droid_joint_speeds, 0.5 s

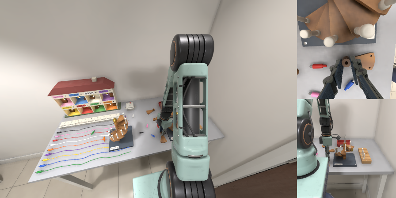R joints 12 34 0 132 2 15 64, 371 -67 31, -1 1 -100, -98 -22 0, 20. Torso joints 386. Base. Camera 2 118 729, 73 -15 -67, -21 -98 0

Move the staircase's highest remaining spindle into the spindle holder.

[0.00, -0.01, 0.00, 0.00, 0.00, 0.01, 0.00, 0.74, 0.000, 0.000, 0.000, 0.000]
